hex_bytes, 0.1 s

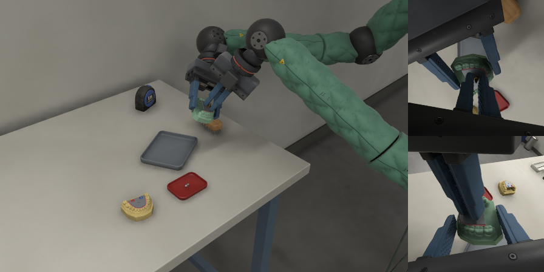R 9 503 867, -9 52 -85, -82 -52 -23, 60. L 26 483 862, -55 83 8, 75 53 -39, 9. Camera 629, 1 56 83, 100 -2 0

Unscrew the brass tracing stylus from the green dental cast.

8008008008008008008B38027FD809802800915D12
